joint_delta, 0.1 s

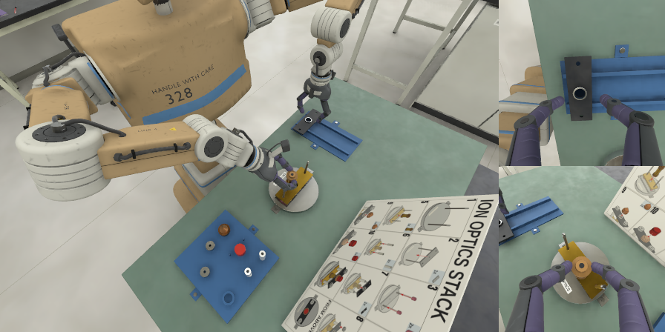R joints 109 9 -114 104 -31 -13 -147, 433 60 104, 33 58 -74, 87 -49 0, 26, tips 0 -22 145, 0 21 146. L joints 124 51 -125 138 -70 6 0, 281 314 55, 0 0 -100, 99 14 0, 55, tips 0 36 146, 0 -35 146. Torso joints 424. Base. Camera 621 -205 663, -44 30 -85, 63 78 -5

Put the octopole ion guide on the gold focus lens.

R493478502467498514499486t500512496i500482494 L500500500500500500500499t500500500i500500500 B500500500
